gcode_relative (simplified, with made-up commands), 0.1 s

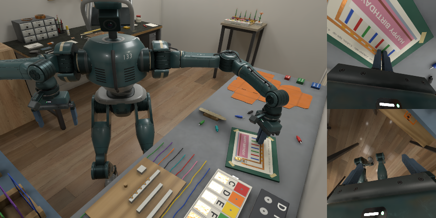R 363 -204 132, 0 0 -100, 0 -100 0, 110. L 429 598 21, 0 -2 -100, -100 -2 0, 5. Base. Camera 1031 80 635, -81 13 -57, 14 99 3

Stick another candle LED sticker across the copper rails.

T2 G91 G1 X-0.1 Y-0.7 Z7.9 A0.1 B-0.4 C0.3 S14.6
